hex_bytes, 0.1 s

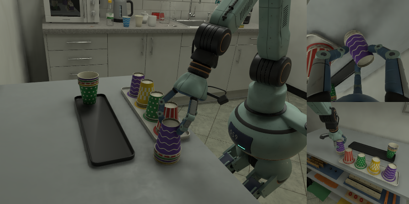R 87 355 584, -31 91 -27, -68 -41 -61, 56, tips 0 -33 146, 32 18 146, -33 18 146. Base. Camera 1306, 3 44 90, 100 -7 0

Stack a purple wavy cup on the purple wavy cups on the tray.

7FF8087E8800800800A308007D280381680F8097F7810809800800800
